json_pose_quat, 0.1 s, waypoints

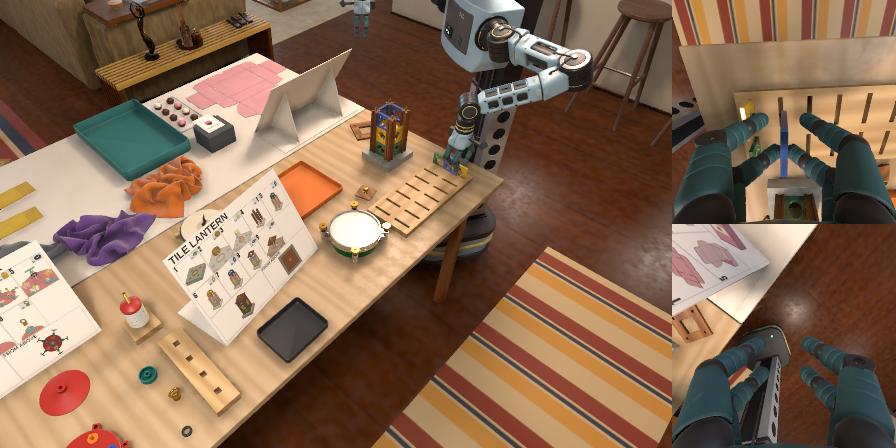R 378 -319 275, 1 0 -100, -31 -95 0, 36, tips 19 -26 131, 19 26 131, -19 26 131, -19 -25 131. L 260 415 123, 0 0 -100, 88 47 0, 31, tips 19 24 131, 19 -24 131, -19 -9 127, -19 9 127. Base. Camera 979 1539 1157, -17 -67 -72, -97 26 -1
{"right": {"position": [0.378, -0.319, 0.275], "rotation": [0.002, -0.988, 0.154, -0.003], "gripper": 0.036, "thumb": [0.019, -0.026, 0.131], "index": [0.019, 0.026, 0.131], "middle": [-0.019, 0.026, 0.131], "ring": [-0.019, -0.025, 0.131]}, "left": {"position": [0.260, 0.415, 0.123], "rotation": [0.001, 0.517, 0.856, -0.001], "gripper": 0.031, "thumb": [0.019, 0.024, 0.131], "index": [0.019, -0.024, 0.131], "middle": [-0.019, -0.009, 0.127], "ring": [-0.019, 0.009, 0.127]}, "base": [0.000, 0.000, 0.000]}

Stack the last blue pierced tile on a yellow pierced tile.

{"right": {"position": [0.379, -0.320, 0.275], "rotation": [0.001, -0.988, 0.155, -0.001], "thumb": [0.019, -0.026, 0.130], "index": [0.019, 0.026, 0.130], "middle": [-0.019, 0.025, 0.131], "ring": [-0.019, -0.026, 0.131]}, "left": {"position": [0.308, 0.399, 0.173], "rotation": [0.001, 0.637, 0.771, 0.000], "index": [0.019, -0.023, 0.131], "middle": [-0.019, 0.006, 0.119], "ring": [-0.019, -0.006, 0.119]}, "base": [0.000, -0.001, 0.000]}
